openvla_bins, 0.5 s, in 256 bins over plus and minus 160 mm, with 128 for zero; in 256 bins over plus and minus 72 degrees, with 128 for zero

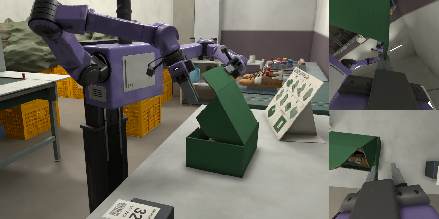R 89 -37 966, 45 88 16, -15 25 -96, 40. L 241 -150 1213, -44 26 -86, 65 -57 -50, 2. Base. Camera 508, -1 -96 -28

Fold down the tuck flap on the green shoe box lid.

152 112 158 124 73 117 191 101 159 151 101 143 76 1 128 128 128
